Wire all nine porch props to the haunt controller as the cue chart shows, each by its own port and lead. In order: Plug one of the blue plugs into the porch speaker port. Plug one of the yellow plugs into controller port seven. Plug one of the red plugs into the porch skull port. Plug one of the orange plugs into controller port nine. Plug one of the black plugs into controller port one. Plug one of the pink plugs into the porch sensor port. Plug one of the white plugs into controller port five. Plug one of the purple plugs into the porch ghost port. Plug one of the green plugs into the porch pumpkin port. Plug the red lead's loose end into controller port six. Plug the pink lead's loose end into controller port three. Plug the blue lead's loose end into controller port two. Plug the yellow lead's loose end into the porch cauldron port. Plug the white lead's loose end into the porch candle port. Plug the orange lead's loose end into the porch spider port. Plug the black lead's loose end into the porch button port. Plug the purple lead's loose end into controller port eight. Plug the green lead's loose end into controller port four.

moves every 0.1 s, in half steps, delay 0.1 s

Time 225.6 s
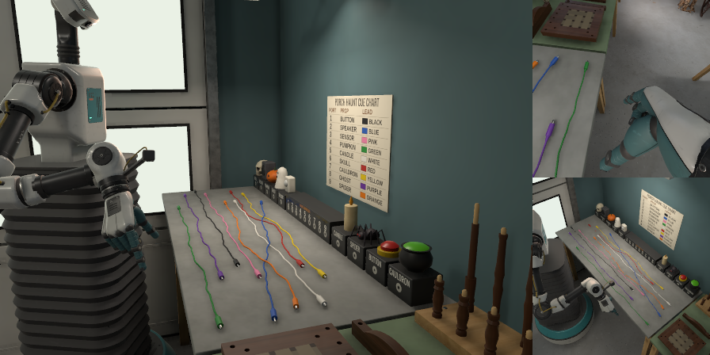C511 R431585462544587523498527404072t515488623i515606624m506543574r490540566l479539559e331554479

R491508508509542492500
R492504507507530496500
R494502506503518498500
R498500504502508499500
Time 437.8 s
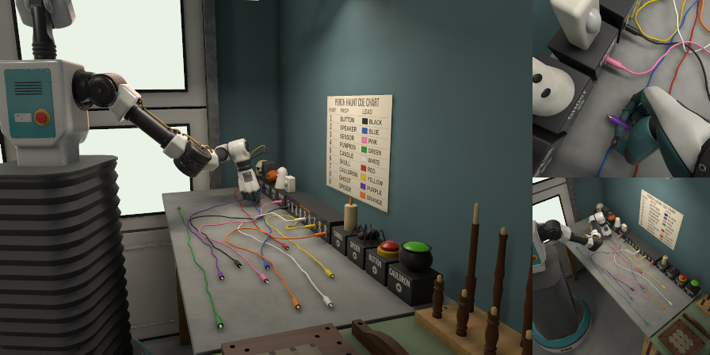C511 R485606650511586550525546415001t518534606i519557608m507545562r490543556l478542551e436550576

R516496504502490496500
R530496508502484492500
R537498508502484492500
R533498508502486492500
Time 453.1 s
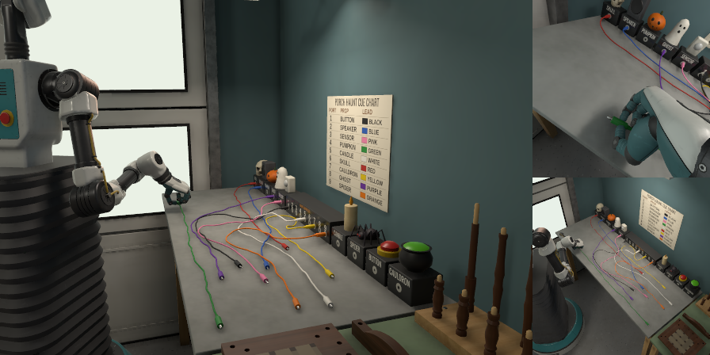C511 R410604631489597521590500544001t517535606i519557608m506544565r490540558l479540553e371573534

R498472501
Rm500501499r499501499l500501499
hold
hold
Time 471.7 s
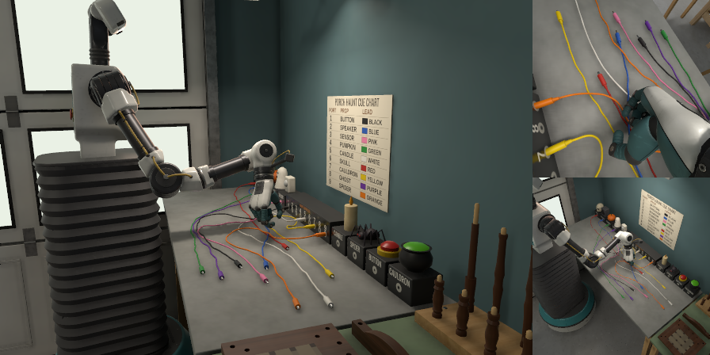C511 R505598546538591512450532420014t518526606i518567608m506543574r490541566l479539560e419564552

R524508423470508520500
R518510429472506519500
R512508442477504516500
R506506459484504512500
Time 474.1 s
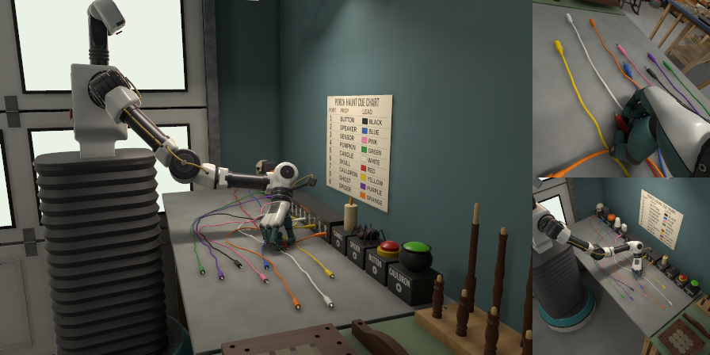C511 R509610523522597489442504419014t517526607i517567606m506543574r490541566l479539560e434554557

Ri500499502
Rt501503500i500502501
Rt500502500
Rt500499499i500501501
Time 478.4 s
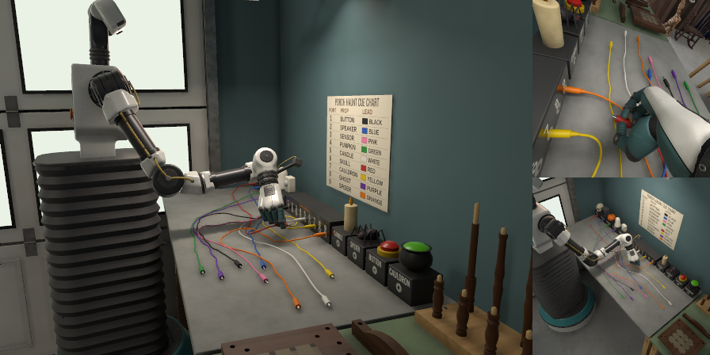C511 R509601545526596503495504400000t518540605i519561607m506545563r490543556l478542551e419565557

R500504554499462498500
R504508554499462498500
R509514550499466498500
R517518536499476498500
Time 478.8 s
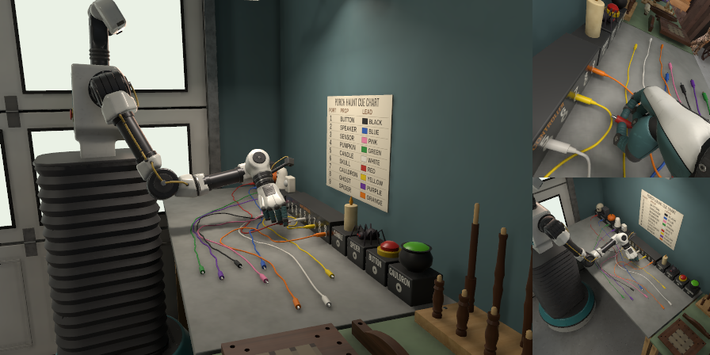C511 R510602554525596508518504402000t517540605i518561607m506545563r490543556l478542551e414569561

R521520523500488500500
R513512511
R505504504
hold
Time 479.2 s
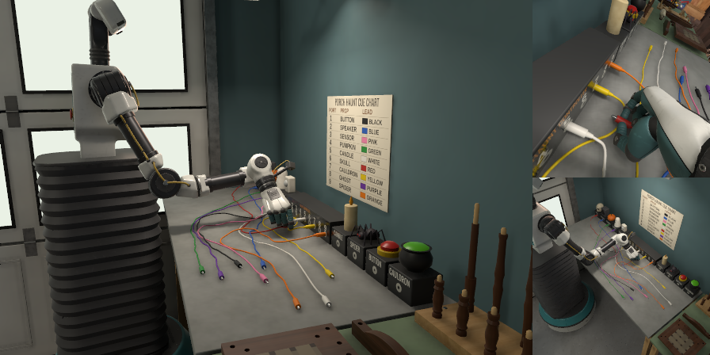C511 R513606559524596511529503404000t517540605i518561607m506545563r490543556l478542551e415569564

hold
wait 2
R515496505501496497500
R533496508501490495500
R542496512501488495500
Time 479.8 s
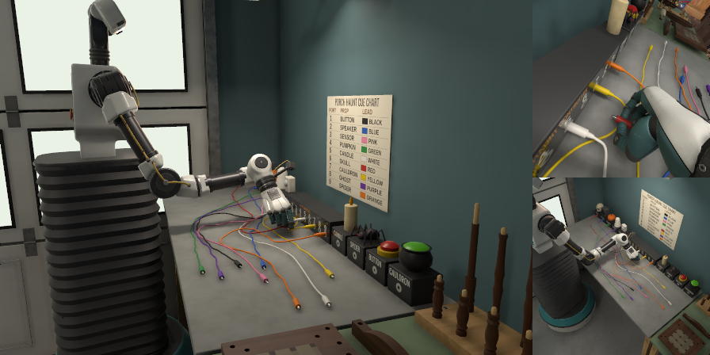C511 R514606560525596511529503404000t517540605i518561607m506545563r490543556l478542551e415569565

R539498511501488495500
R531496509
R520496507501496497500
R515496505
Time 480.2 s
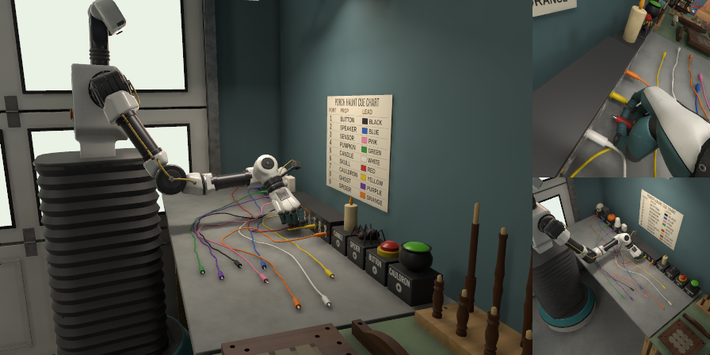C511 R522607562527595514536503407000t517540605i518561607m506545563r490543556l478542551e420566567

R512498504
R515498505
R511500503500498500500
R509500504
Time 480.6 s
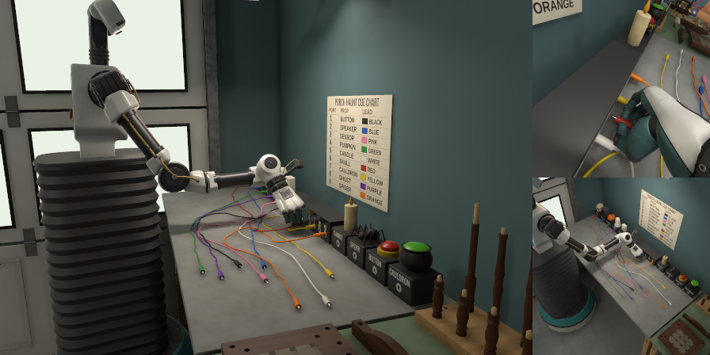C511 R525606563528595514537503407000t517540605i518560607m506545563r490543556l478542551e422565568

R511500503
hold
hold
hold
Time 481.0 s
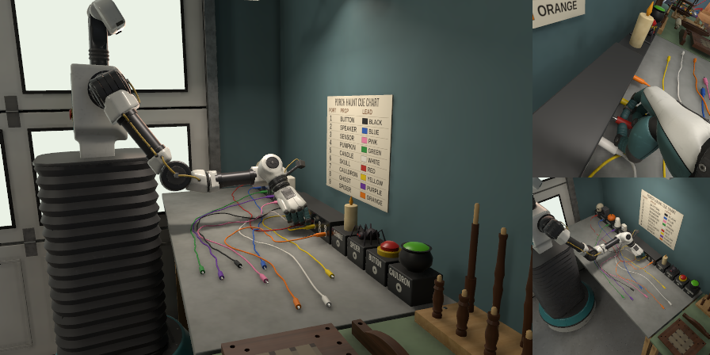C511 R526606563528595514537502407000t516539605i518560607m506545563r490543556l478542551e423564569

hold
Rt504517490i503485491m500500501r500500501
Rt506523484i505480486
R505502504501506502500t506524483i505479485
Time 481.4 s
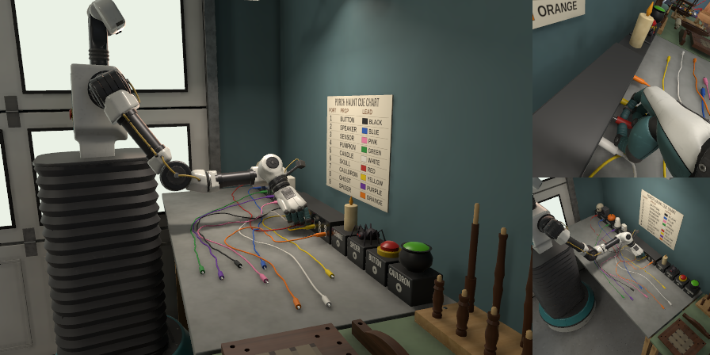C511 R526606563528595514537502407000t516539605i519560607m506545563r490543556l478542551e423564569

R509500507501510502500r500500499
R511500507502512499500m500500499
R511498507502512499500
R514498508502512499500
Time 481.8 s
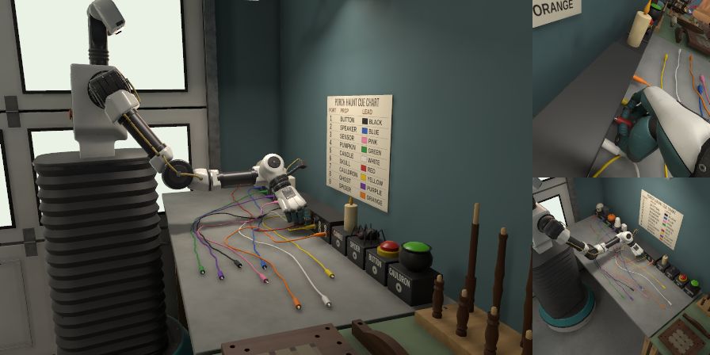C511 R527606563528595512533502405000t516540605i518560607m506545563r490543556l478542551e425563571

R514498508500510500500
R514496508500508500500
hold
R512496509
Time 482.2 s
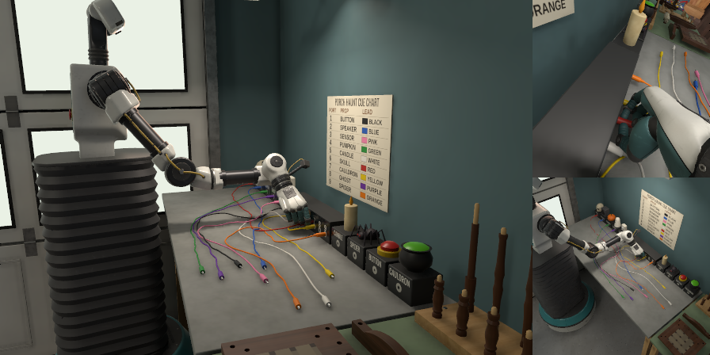C511 R527606564529595510526502404000t514541605i518560608m506545563r490543556l478542551e427561573

R512498512
R513500511
R514502508
R516500507
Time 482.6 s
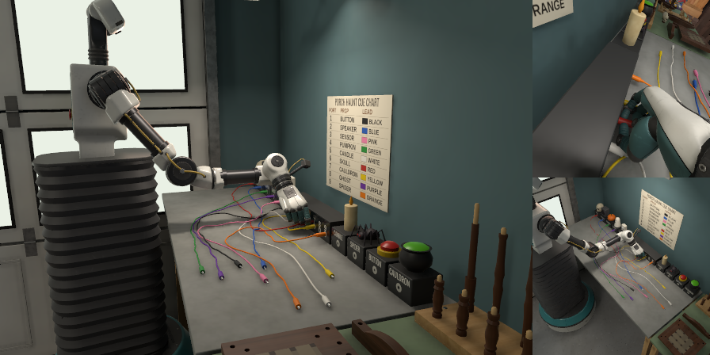C511 R527606564528595510525502403000t514541605i518561608m506545563r490543556l478542551e427561573

R517500506
R517498509
hold
R515498510
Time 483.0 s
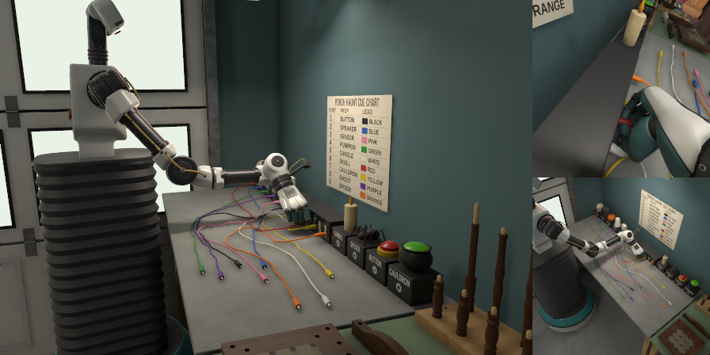C511 R528606564529595510525502403000t513541605i518560608m506545563r490543556l478542551e428560573

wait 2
R511500507501498502500t504512492i502488493
R506500506500496504500t500499500i500499500
R502500503500496504500t500498500i500502500
R499502503500496504500t500496500i499504500
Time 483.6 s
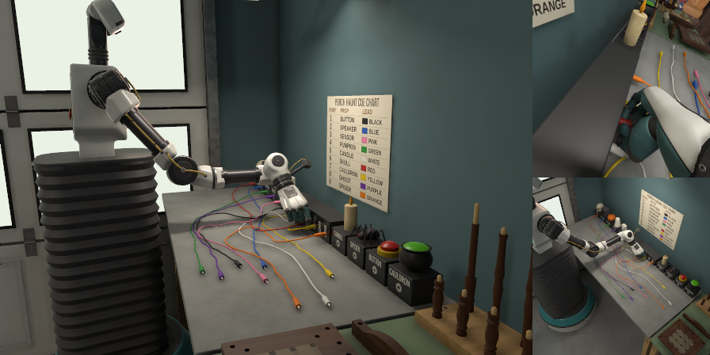C511 R528606564527596510526503404000t512540605i518561608m506545563r490543556l478542551e428560573

R496502500500496504500t502490501i499506500m500499503r500499502l500499501
R496500500500498504500t504488502i499507501m500499506r500497503l501497503
R490492499t506486503i499508501m500500506r500498506l501498505
R484482500t506486504i498509502m500500506r500499504
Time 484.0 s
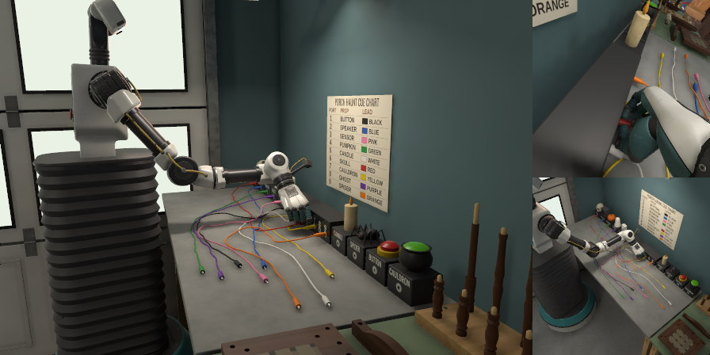C511 R528605563525596510528503404001t514537604i518562606m506544567r490540559l478539553e428560573

R475478497t505488503i499508502m500500505
R467472492t501497501m500499504r500500502l500500502
R452472487t499504500i501496500r500500502
R442474486t498506499i501493499r500500502l500500502
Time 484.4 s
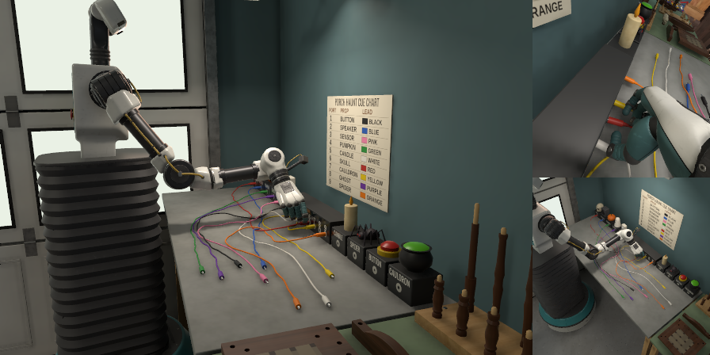C511 R523601562524596510528503404018t520524607i517571609m506544573r490540563l478539557e425563570

R445480486m500500501r500500502l501500502
R459484490t499502499r500500502
R476490496r500500502
R490494499l500500501
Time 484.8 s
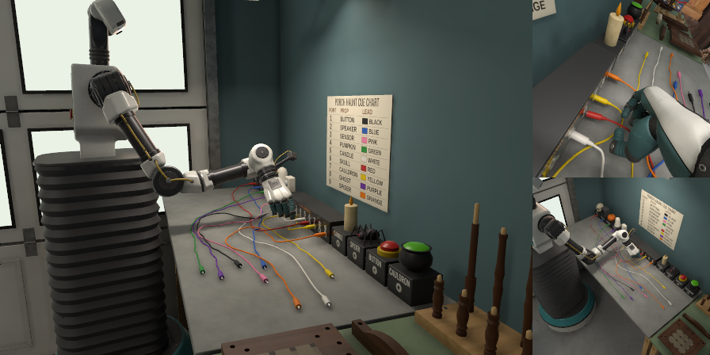C511 R514598559525596510528503404009t518530606i518564608m506543574r490540565l479539559e417567565

hold
hold
hold
R516502504
R536506509499498503500
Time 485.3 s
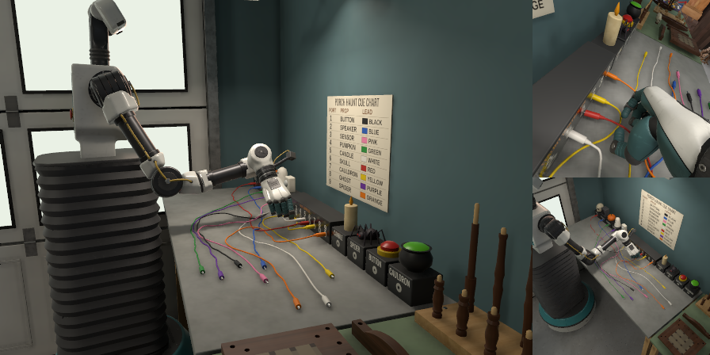C511 R514598559524596510528503404009t517530606i518564608m506543574r490540566l479539560e417568564

R549512515
R546514514499498503500
R534516510
R520516507
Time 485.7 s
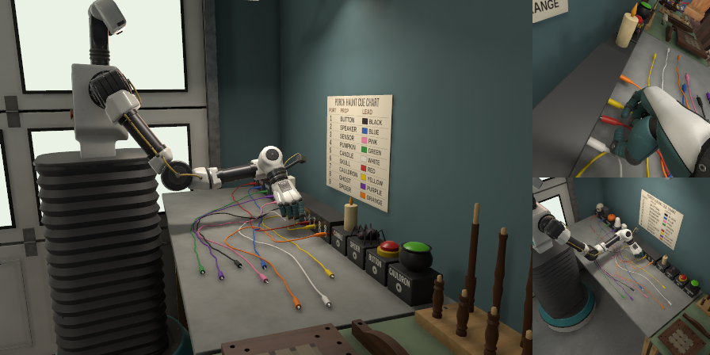C511 R522601561522597511529504404009t517530606i518564608m506543574r490540566l479539560e424564569

R508520502
R503520501
R501512502
hold
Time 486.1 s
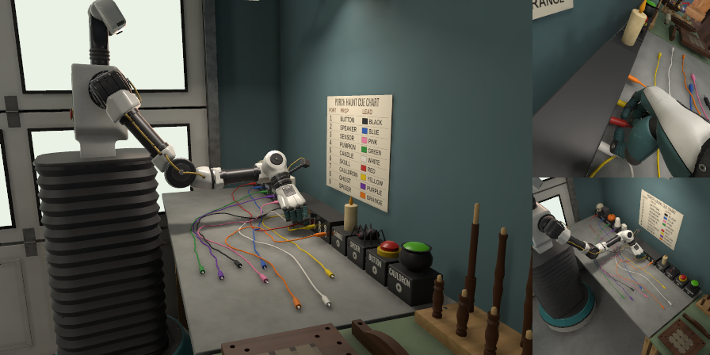C511 R525605562523597510529503404008t517530606i518563607m506543574r490540566l479539560e426562571

hold
Ri499502502
hold
Rt500504501i500496501
hold
Ri501495500
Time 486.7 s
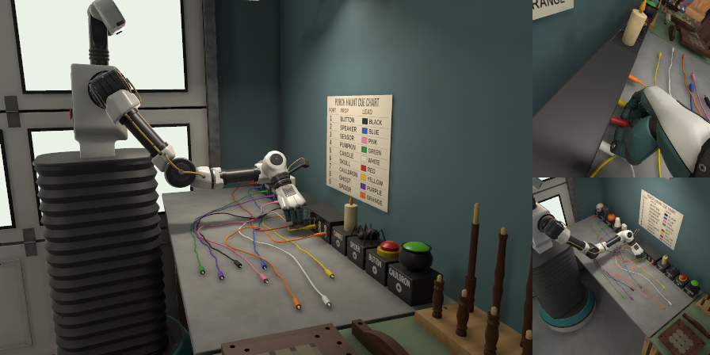C511 R525605562523597510529503404008t517530606i518563608m506543574r490540566l479539560e426562571

Rt501504500i501495500
Rt500502500i500499500
Rt500498499i500499499
Rt501507495i502491494m500500498r500500498l500500499
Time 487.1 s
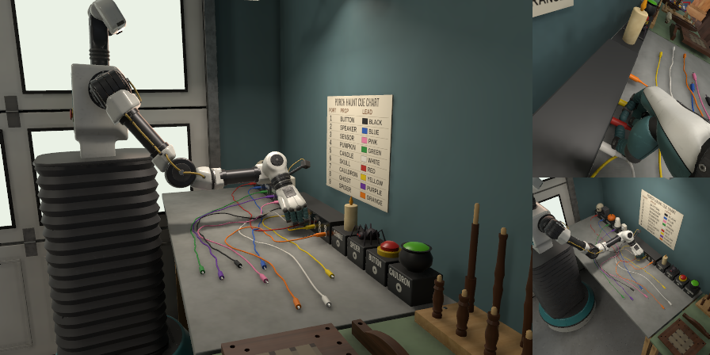C511 R525606562522597511529504404001t518535607i519557608m506543574r490540566l479539560e426562571

Rt502516489i504482488m500500497r500500497l501500497
Rt503523485i505478483m500500497r500500497
R497498502m500500497r500500497l501501497
R498498501500502500500i505478484m500500497r500500497
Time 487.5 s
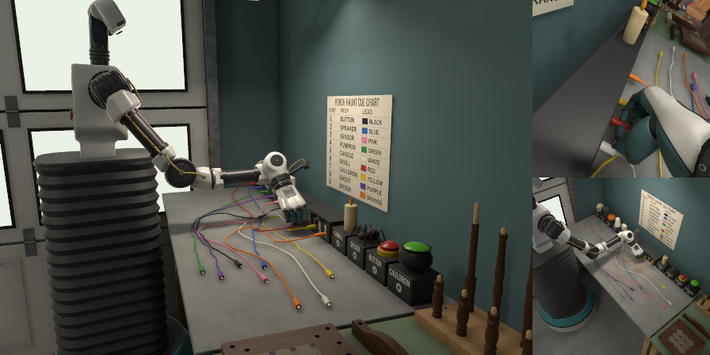C511 R525606562522597511529504404000t518535606i519557608m506543571r490540563l479539557e426562571

R502498503500508500500t503524483i505477483m500500497r500500497l501500498
R506498506500512500500m500500497r500500497l500500498
R509498507499514498500i505477481m500500497l500500498
R511496507497512499500m500500497r500501497l500501498
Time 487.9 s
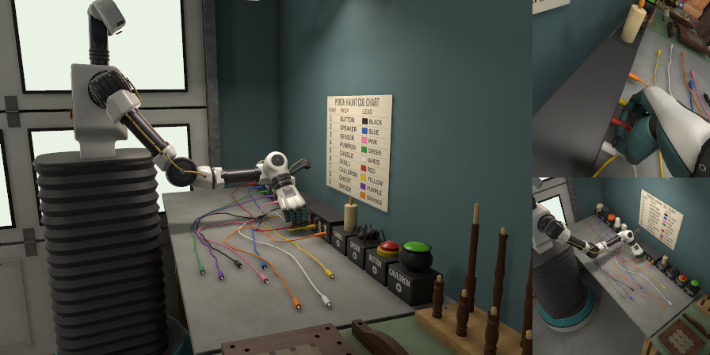C511 R525606562522597510525504403000t517536606i519556609m507544568r490540560l479539554e427561572

R512498509499512498500
R515498510500510500500m500501498l500501498
R515498510
R518496510m500501498r500501499l500501499
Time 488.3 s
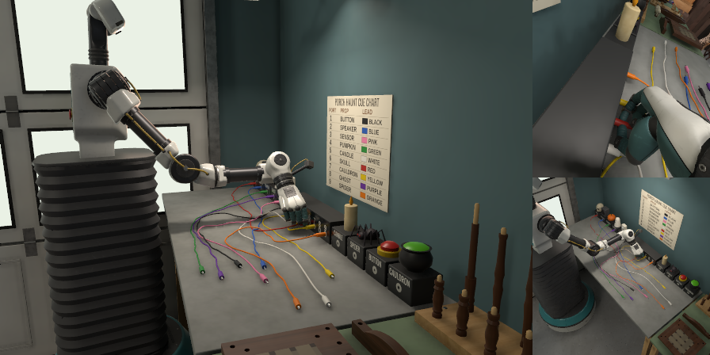C511 R526606563523597508518504402000t515537606i519556609m507544564r490541557l479541552e430559575

R516494511499500498500
hold
R513496513r499501499
R510498513
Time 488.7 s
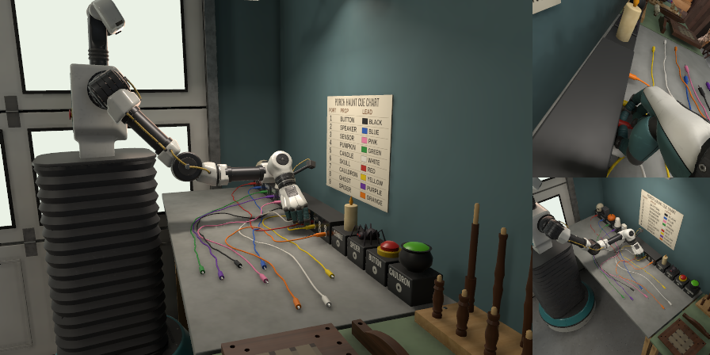C511 R527606563523597508517504402000t514537605i519556609m507545563r490542556l478542551e431557576

R511502510
R512502509
R513500506
R516498507
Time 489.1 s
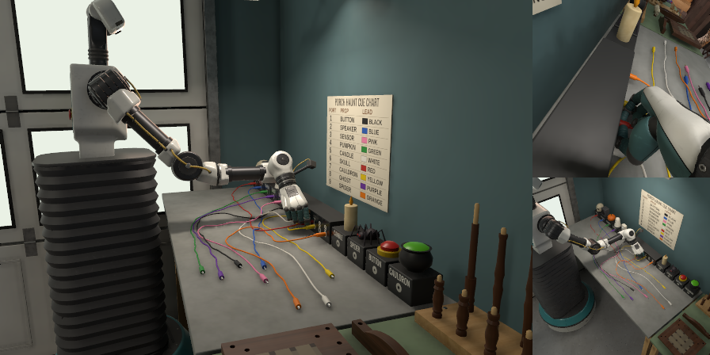C511 R527606563523597508517504401000t514537605i519556609m507545562r490542556l478542551e432557576

R515498510
hold
R513498511
hold
hold
